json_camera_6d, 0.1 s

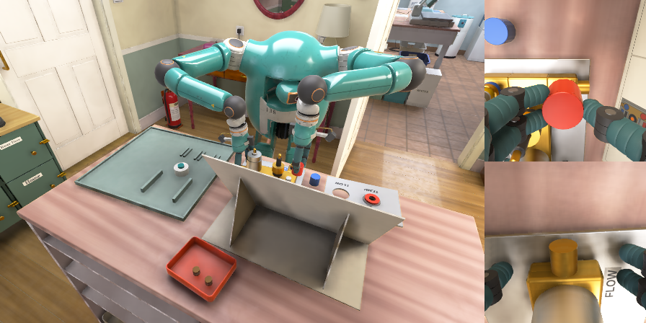R 12 23 946, 15 81 56, 35 -57 74, 87, tips 0 -53 146, 12 52 146, -12 51 146. L 169 10 792, -2 80 60, -39 54 -74, 24, tips 0 21 145, 12 -20 146, -12 -20 146. Base. Camera 1460, 1 -80 -60
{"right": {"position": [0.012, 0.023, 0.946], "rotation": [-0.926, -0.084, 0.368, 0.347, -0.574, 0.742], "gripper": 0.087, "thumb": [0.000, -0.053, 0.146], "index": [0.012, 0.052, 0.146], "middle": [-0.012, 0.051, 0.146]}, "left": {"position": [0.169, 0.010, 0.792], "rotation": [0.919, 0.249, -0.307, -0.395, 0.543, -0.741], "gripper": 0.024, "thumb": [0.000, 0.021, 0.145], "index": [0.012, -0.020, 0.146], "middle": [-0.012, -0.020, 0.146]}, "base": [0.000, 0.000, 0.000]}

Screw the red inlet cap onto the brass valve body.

{"right": {"position": [0.012, 0.031, 0.953], "rotation": [-0.925, -0.084, 0.371, 0.352, -0.561, 0.750], "gripper": 0.086, "thumb": [0.000, -0.052, 0.146], "index": [0.012, 0.051, 0.148], "middle": [-0.012, 0.051, 0.146]}, "left": {"position": [0.148, 0.010, 0.799], "rotation": [0.919, 0.248, -0.306, -0.393, 0.544, -0.742], "gripper": 0.009, "thumb": [0.000, 0.006, 0.139], "index": [0.012, -0.009, 0.142], "middle": [-0.012, -0.007, 0.142]}, "base": [0.000, 0.000, 0.000]}
